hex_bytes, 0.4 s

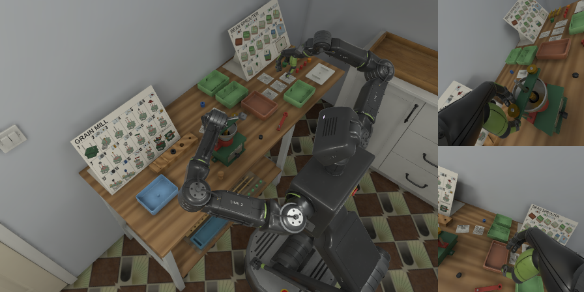R 269 970 1097, -20 97 -16, -62 1 79, 33, tips 15 23 125, 24 71 125, 6 71 125, -10 41 66, -21 39 60. L -26 1083 857, 0 100 -1, 22 -1 -98, 34, tips 15 -22 124, 24 -71 126, 6 -72 125, -10 -40 66, -21 -39 60. Base. Camera 1287, -1 81 59, 100 1 0

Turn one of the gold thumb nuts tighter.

7FA802800800800800A8F8008008008008008008008008008008008008008008008008007FC80A7FF109A5C800800800800800800800800800800800800800800800800800800
